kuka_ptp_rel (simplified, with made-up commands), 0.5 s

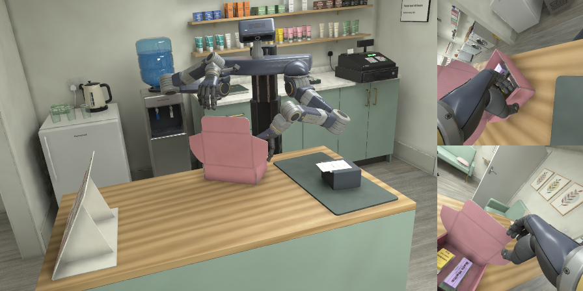R joints 32 105 -63 98 60 -85 58, 553 -71 1173, 33 5 -94, 94 11 33, 35, tips 15 22 124, 21 72 125, 4 72 126, -12 72 122, -27 74 109. L joints 43 67 -66 87 93 -83 -68, 506 120 932, 24 -4 -97, 18 98 0, 32, tips 15 -22 124, 21 -69 125, 4 -70 125, -13 -70 121, -28 -72 109. Torso joints 530. Base. Camera 1919 463 1555, -87 -34 -35, -33 94 -8

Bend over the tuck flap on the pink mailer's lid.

R: PTP_REL {A1 -18.22, A2 5.46, A3 -6.88, A4 -26.78, A5 -0.84, A6 -3.97, A7 -1.49}
L: PTP_REL {A1 0.35, A2 -1.44, A3 -1.04, A4 0.09, A5 -1.09, A6 0.93, A7 -0.83}
L: GRIP(15.1)
L: SET_thumb({thumb_x 0.1, thumb_y -7.5, thumb_z 0.1})
L: SET_index({index_x 0.0, index_y 7.7, index_z 0.0})
L: SET_middle({middle_x 0.0, middle_y 8.0, middle_z 0.1})
L: SET_ring({ring_x 0.0, ring_y 9.0, ring_z 0.0})
L: SET_little({little_x -0.1, little_y 9.7, little_z 0.0})
